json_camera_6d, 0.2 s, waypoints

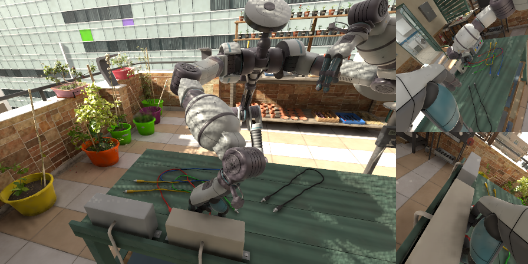R 36 285 576, 15 90 41, -92 -2 38, 1, tips 21 43 132, 27 74 136, 9 56 78. L 497 -187 682, 5 88 47, 76 -34 55, 119, tips 22 14 152, 30 -130 154, 6 -130 154. Base. Camera 568, -4 -88 -47
{"right": {"position": [0.036, 0.285, 0.576], "rotation": [-0.350, 0.438, -0.828, -0.924, -0.017, 0.382], "gripper": 0.001, "thumb": [0.021, 0.043, 0.132], "index": [0.027, 0.074, 0.136], "middle": [0.009, 0.056, 0.078]}, "left": {"position": [0.497, -0.187, 0.682], "rotation": [-0.644, -0.333, 0.689, 0.764, -0.341, 0.548], "gripper": 0.119, "thumb": [0.022, 0.014, 0.152], "index": [0.030, -0.130, 0.154], "middle": [0.006, -0.130, 0.154]}, "base": [0.000, 0.000, 0.000]}

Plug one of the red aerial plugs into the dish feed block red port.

{"right": {"position": [0.036, 0.278, 0.574], "rotation": [-0.350, 0.437, -0.829, -0.925, -0.023, 0.379], "gripper": 0.012, "thumb": [0.023, 0.036, 0.133], "index": [0.026, 0.081, 0.135], "middle": [0.009, 0.056, 0.085]}, "left": {"position": [0.497, -0.187, 0.682], "rotation": [-0.643, -0.333, 0.689, 0.764, -0.341, 0.548], "gripper": 0.119, "thumb": [0.022, 0.014, 0.152], "index": [0.030, -0.130, 0.154], "middle": [0.006, -0.130, 0.154]}, "base": [0.000, 0.000, 0.000]}
